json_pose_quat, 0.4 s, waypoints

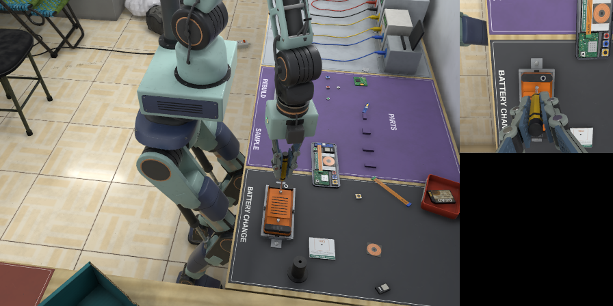R 265 -258 113, -1 0 -100, 96 27 -1, 13. Base. Camera 246 -943 856, -11 69 -72, 99 15 0
{"arm": {"position": [0.265, -0.258, 0.113], "rotation": [0.003, -0.603, -0.798, 0.003], "gripper": 0.013}, "base": [0.000, 0.000, 0.000]}

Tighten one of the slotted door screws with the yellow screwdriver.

{"arm": {"rotation": [0.004, -0.202, -0.979, 0.001], "gripper": 0.000}}
